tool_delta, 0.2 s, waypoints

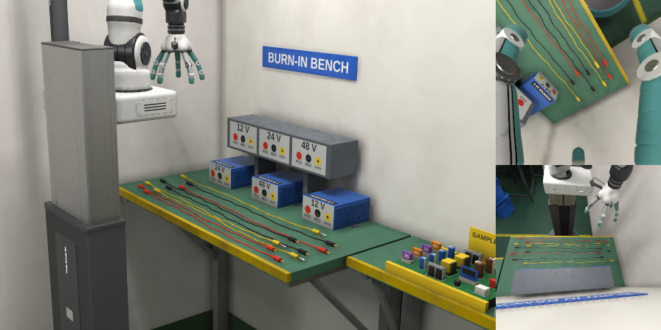R -243 299 2339, 0 100 0, -62 0 78, 158, tips 0 -90 147, 85 -28 147, 53 73 147, -53 73 147, -85 -28 147. Base. Camera 752, 0 25 97, 100 -1 0

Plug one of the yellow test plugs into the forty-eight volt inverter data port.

R496506502500500500500
